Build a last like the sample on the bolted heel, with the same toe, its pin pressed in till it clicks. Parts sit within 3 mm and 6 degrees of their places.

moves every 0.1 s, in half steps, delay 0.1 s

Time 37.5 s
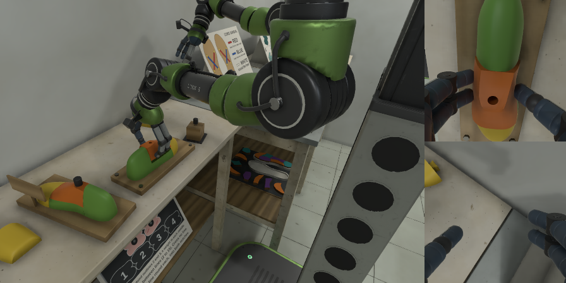C532 R473572512451586511485479597070t500456646i512543647m488543647e556524459 L460605404502600501414502551039t500527644i512471646m488471646e528531329

L502512499
L501510497
L498506496
L497504495t500478493i500522493m500522493
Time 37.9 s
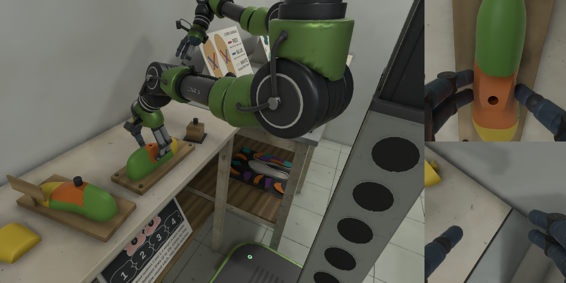C532 R473572512451586511485479597070t500456646i512543647m488543647e556524459 L460607404502600501414502551040t500528644i512471646m488471646e528531330

hold
hold
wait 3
L500502496t500488497i500511497m500511497
L500498496t500501500i500501500m500501500
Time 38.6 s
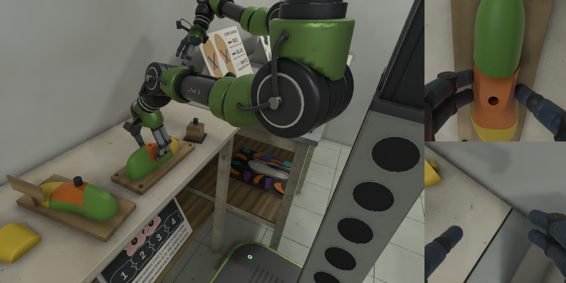C532 R473572512451586511485479597070t500456646i512543647m488543647e556524459 L460607404502600501414502551040t500528644i512471646m488471646e528531330

L500488496t500501500i500499500m500499500
L500476496t500502500i500498500m500498500
L506458504499502498500t500503500i500496500m500496500
L512448516499506498500t500508500i500492500m500492500
L531448547498516496500t500508500
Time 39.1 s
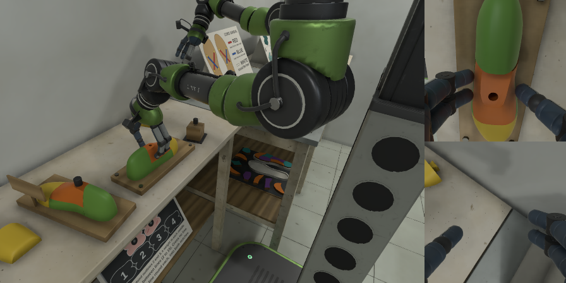C532 R472572512451586511485479597070t500456646i512543647m488543647e556524459 L460604404503600501414502551045t500531645i512469646m488468646e528531330

L548454579497528493500t500506501
L567462610496538491500
L581468630494544492500
L588472635495546494500t500501500
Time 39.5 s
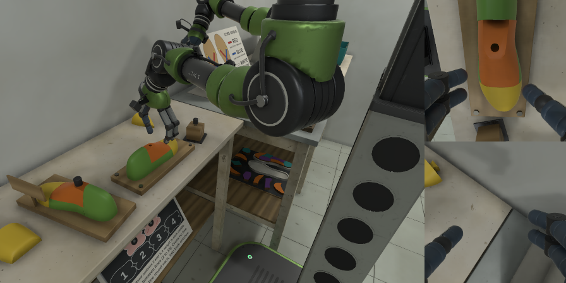C532 R473572511451586511485479597070t500456646i512543647m488543647e556524459 L466597414505600498421505561059t500539645i512462646m488462646e524531332

L592476634496546495500
L587480618496542497500
L577488603497536499500
L562502579497528499500
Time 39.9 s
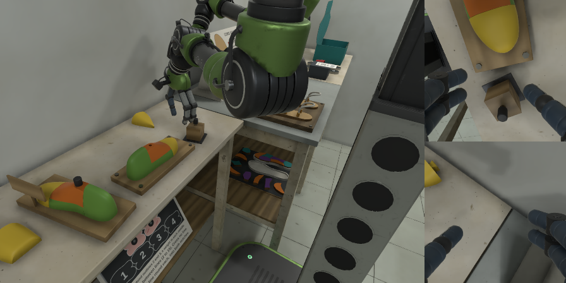C532 R472572512451586511485479597070t500456646i512543647m488543647e556524459 L480593436507600493439509579060t500540645i512462646m488462646e517532344

L545514558498520501500
L527522534
L513522514
L505516502
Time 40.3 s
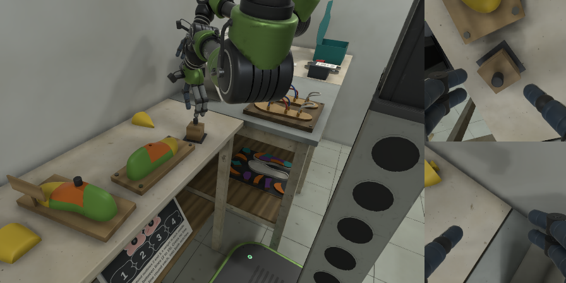C532 R473572512451586511485479597070t500456646i512543647m488543647e557524459 L489594447505599491450511586061t500540645i512462646m488462646e515531353

hold
hold
hold
hold
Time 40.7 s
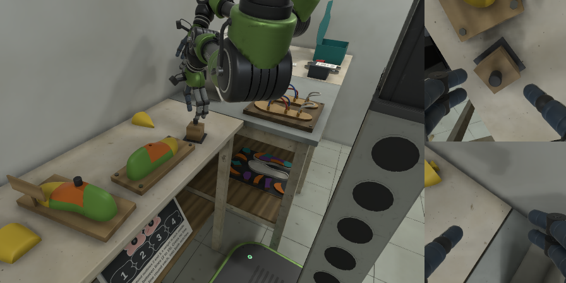C532 R473572512451586511485479597070t500456646i512543647m488543647e556524459 L489596448505599491451510586061t500540645i512462646m488462646e515531354

hold
L502508499t500496500i500504500m500504500
L502516499500502500500t500488500i500512500m500512500
L503528501t500488500
L502532499t500489500i500511500m500512500
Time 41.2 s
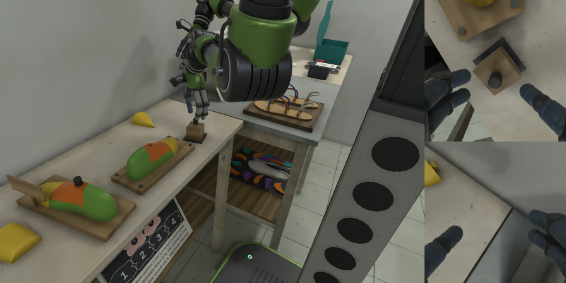C532 R473572512451586511485479597070t500456646i512543647m488543647e556524459 L489598448505599491451511587047t500533645i512469647m488468646e515531354

L502530499t500494499i500505499m500505499
L502520499t500498500i500502500m500502500
L502510499t500494498i500505499m500504499
L501504497t500485495i500511497m500511497
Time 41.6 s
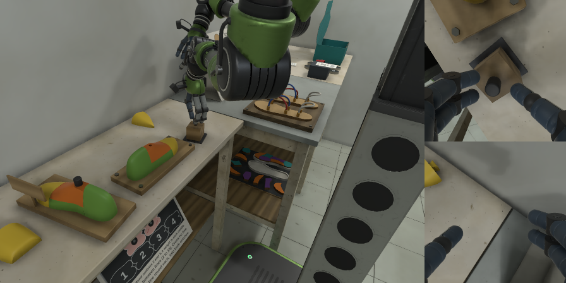C532 R473572512451586511485479597070t500456646i512543647m488543647e556524459 L489602448505599491451511587033t500525645i512476646m488475646e515531355

Lt500498500i500502500m500502500
Lt500492498i500506499m500507499
Lt500508503i500495502m500495502
hold
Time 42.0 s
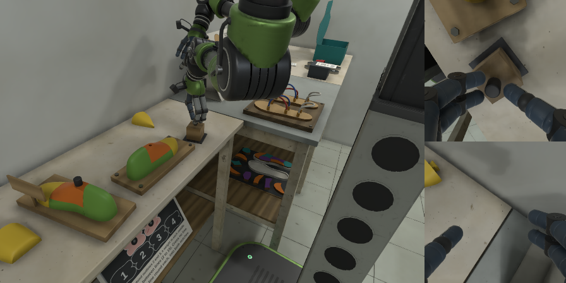C532 R473572512451586511485479597070t500456646i512543647m488543647e556524459 L489603448505599491451511587017t500516643i512482645m488482645e515531355

Lt500500502i500502501m500502501
Lt500497501i500504501m500504501
hold
Lt500496500i500505500m500505500
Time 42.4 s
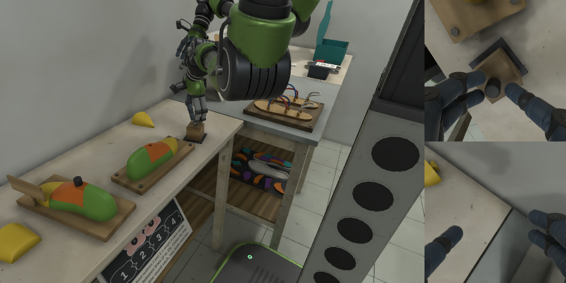C532 R473572512451586511485479597070t500456646i512543647m488543647e556524459 L489603448505599491451511587019t500519645i512482647m488482647e515531355

Lt500495500i500506500m500506500
Lt500495500i500506500m500506500
Lt500495500i500505500m500505500
Lt500500499i500506500m500501500
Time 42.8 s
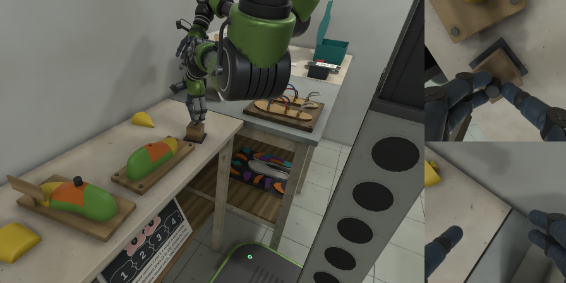C532 R473572512451586511485479597070t500456646i512543647m488543647e556524459 L489603448505599491451511587010t500514646i512488647m488487647e515531355

Lt500494498i500505498m500506498
Lt500482491i500513493m500514493
Lt500477488i500516491m500518491
Lt500479489
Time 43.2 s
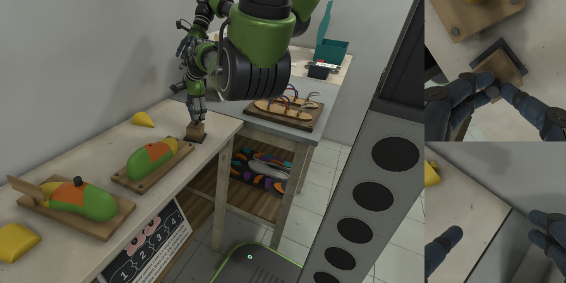C532 R473572512451586511485479597070t500456646i512543647m488543647e556524459 L489603448505599491451511587005t500512645i512490646m488489646e515531355

L499492498m500516493
L501480497m500517492
L501456497t500480489i500517492
L501430497
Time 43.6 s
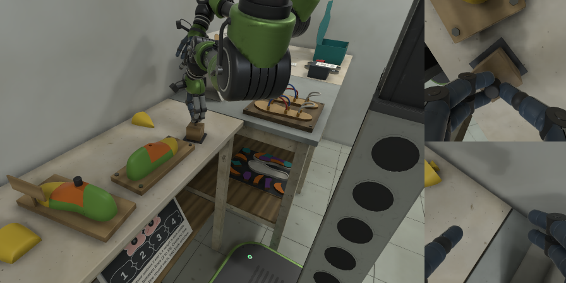C532 R473572512451586511485479597070t500456646i512543647m488543647e556524459 L489601448505599491451510587004t500511644i512490646m488490646e515531355

L497416493500498500500t500479489m500518492
L491416485499492498500t500478489i500518491m500519491
L473428462498478496500t500477487i500519490m500520490
L451440433497460493500t500474485i500522489m500523488
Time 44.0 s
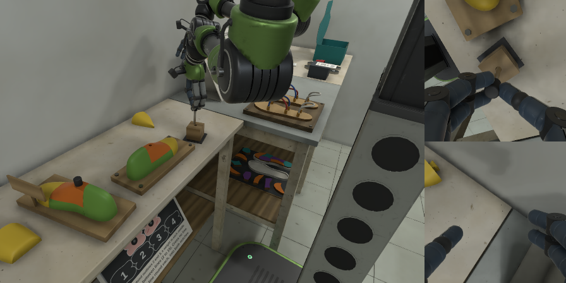C532 R473572512451586511485479597070t500456646i512543647m488543647e556524459 L489589447506599491449511586004t500511644i512490646m488490646e515531353

L427454402494440492500t500473484
L412464378494424492500t500474485
L405470364495414494500
L407474358496408495500
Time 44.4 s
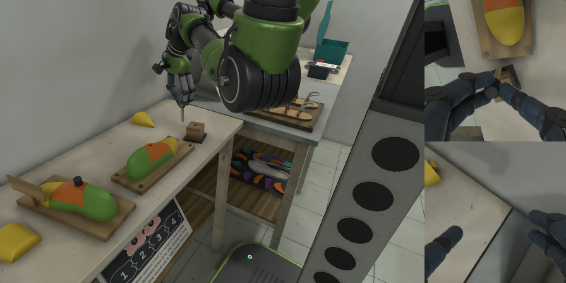C532 R473572512451586511485479597070t500456646i512543647m488543647e556524459 L477581432513599492425515564004t500511644i512491646m488490646e516532347

L414480364497412499500
L424488377496418502500
L439498398497432504500
L454512420497446504500
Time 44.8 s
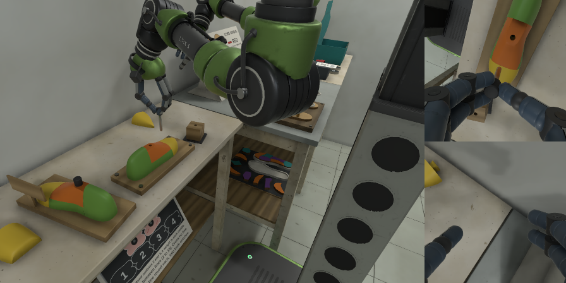C532 R473572511451586511485479597070t500456646i512543647m488543647e556524459 L463578411517598499404517522004t500511644i512491646m488490646e520532339

L468522446499464503500
L483526468499480503500
L494522487
hold
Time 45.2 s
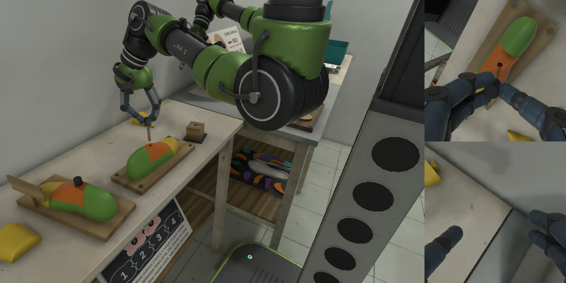C532 R473572512451586511485479597070t500456646i512543647m488543647e556524459 L458581402516599502401516502004t500511644i512491646m488490646e523532336

hold
hold
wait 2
L502502499
L502506499
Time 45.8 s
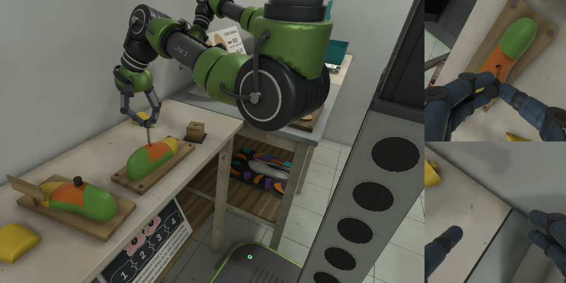C532 R473572512451586511485479597070t500456646i512543647m488543647e556524459 L458583402516599501401516501004t500511644i512491646m488490646e523532336

L502508499
L502512499
L504512498
L504514498
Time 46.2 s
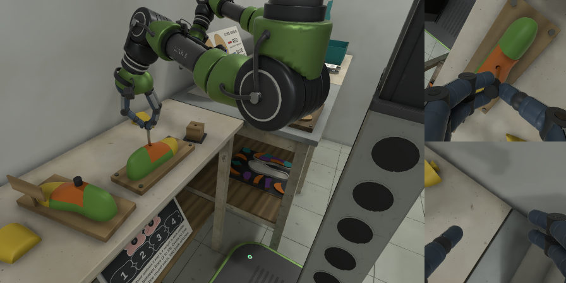C532 R473572512451586511485479597070t500456646i512543647m488543647e556524459 L458584403516599501401516501004t500511644i512491646m488490646e523532336

L502514499i500523488m500524487
L501514497
L501514497
L501514497500500500500
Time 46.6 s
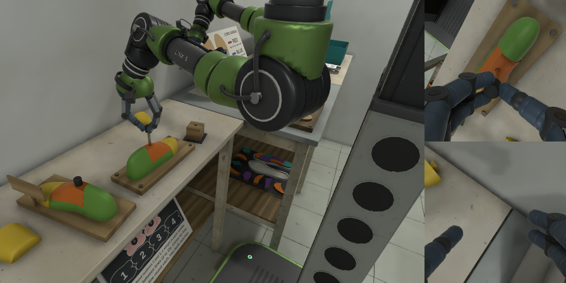C532 R473572512451586511485479597070t500456646i512543647m488543647e556524459 L458587402516599501401516501004t500511644i512491646m488490646e523532336

L502514499
L502514499
L502512499
hold
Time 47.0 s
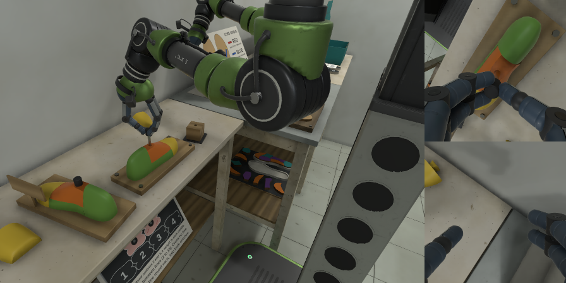C532 R473572512451586511485479597070t500456646i512543647m488543647e556524459 L458589402516599501401516501004t500511644i512491646m488490646e523532336

hold
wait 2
L499506498499500498500
L499510498
L499514498
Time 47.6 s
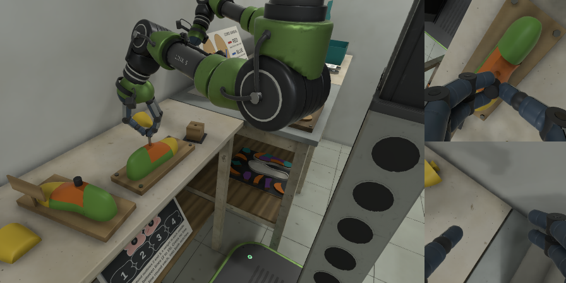C532 R473572512451586511485479597070t500456646i512543647m488543647e556524459 L458590403516599501401516501003t500511644i512491646m488490646e523532336

L501518497
L503520496
L502518499
L503520496t500475486
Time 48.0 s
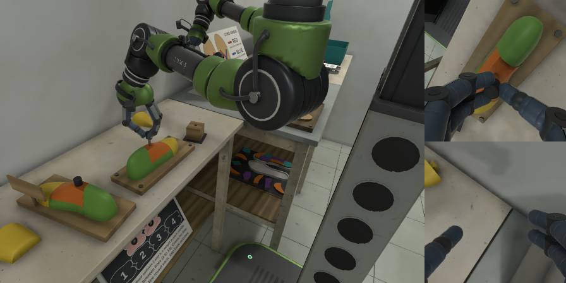C532 R473572512451586511485479597070t500456646i512543647m488543647e556524459 L458592403517599501401517501003t500511644i512491646m488490646e523532336

L503522496
R499498498 L503524496
L503528496t500474485i500521489m500523489
L503530496
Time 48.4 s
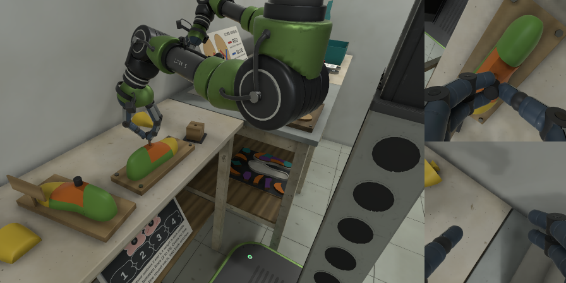C532 R473571511451586511485479597070t500456646i512543647m488543647e556524459 L458593403517599501401517501003t500510643i512491645m488490646e522532337

L501524497
L503524496
L503524496
L501524497
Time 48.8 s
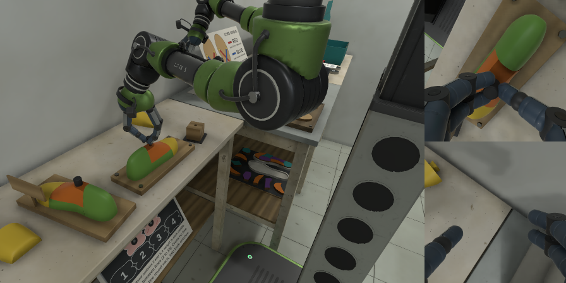C532 R473571512451586511485479597070t500456646i512543647m488543647e556524459 L458596403517599501401517501003t500510643i512491645m488489646e522532337

L501522497
L501520497
L501520497
L501520497
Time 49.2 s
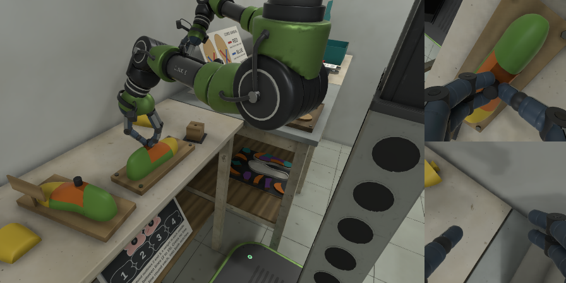C532 R473571511451586511485479597070t500456646i512543647m488543647e556524459 L458598403517599501401517501003t500510643i512491645m488489646e522532337

L501524497
L503526496
L503528496
L503532496
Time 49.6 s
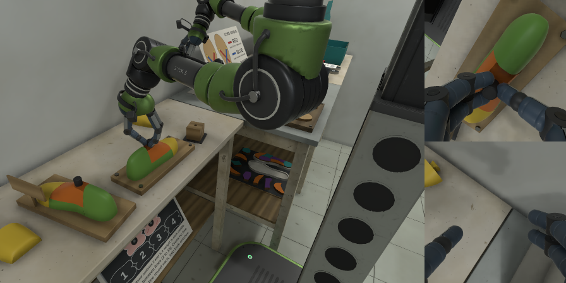C532 R473571511451586511485479597070t500456646i512543647m488543647e556524459 L458598403516599501401516501003t500509642i512490645m488488646e522532337

L503534496
L499500498
L501500497
hold
hold
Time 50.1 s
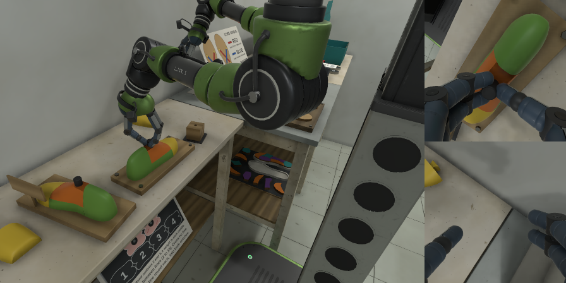C532 R473572511451586511485479597070t500456646i512543647m488543647e556524459 L458598403517599501401517501002t500508642i512490645m488488646e522532337

hold
hold
L503500496t500484492i500516494m500517493
L501498497t500496498i500504499m500504499
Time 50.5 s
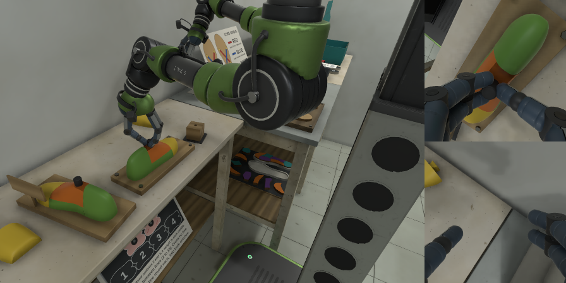C532 R473571511451586511485479597070t500456646i512543647m488543647e556524459 L458598403517599501401517501003t500508642i512490645m488488646e522532337

L501486497t500501500i500499500m500499500
L503470496t500502500i500497500m500498500
L510440493t500502500i500497500m500497500
L520414486500500504500t500505500i500494500m500494500
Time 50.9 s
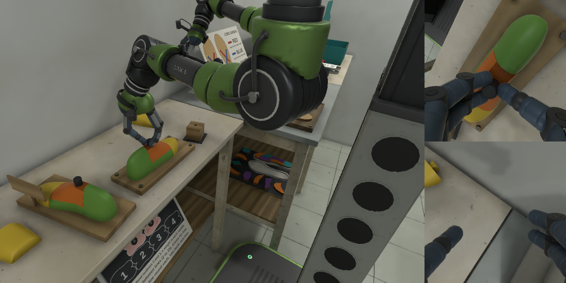C532 R472571512451586511485479597070t500456646i512543647m488543647e556524459 L458597402517599501401517501007t500511643i512487646m488486647e523532336

L535394477501500506500t500516502i500485500m500486500
L548388466500500509500t500525502i500478500m500479500
L549396464502500508500t500529502i500473500m500475500
L544412466502500508500t500523501i500478500m500479500
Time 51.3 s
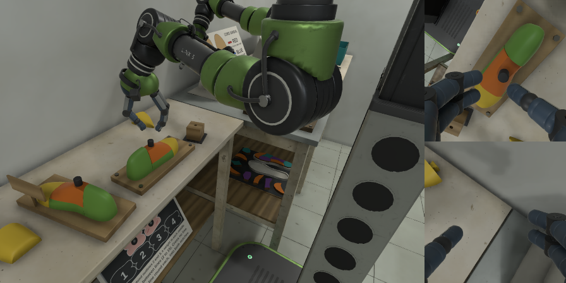C532 R472571511451586511485479597070t500456646i512543647m488543647e556524459 L462582400514599501401514501035t500526645i512474647m488473647e526531331

L533436476
L523458483
L513478490
hold
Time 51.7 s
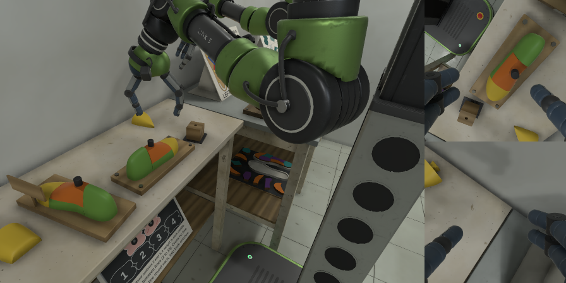C532 R473571511451586511485479597070t500456646i512543647m488543647e556524459 L468569395510599502400510501077t500548646i512453647m488453647e530530325

Lt500501500
hold
hold
hold
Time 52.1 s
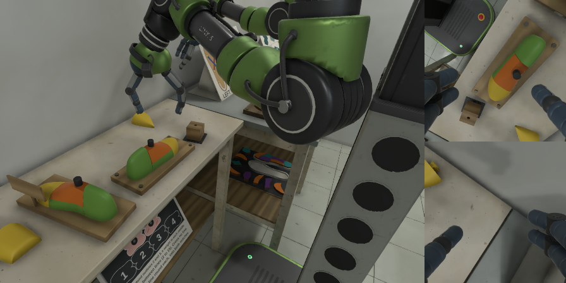C532 R472571512451586511485479597070t500456646i512543647m488543647e556524459 L469568395510599502401510501079t500549646i512453647m488453647e530530325

hold
hold
hold
hold
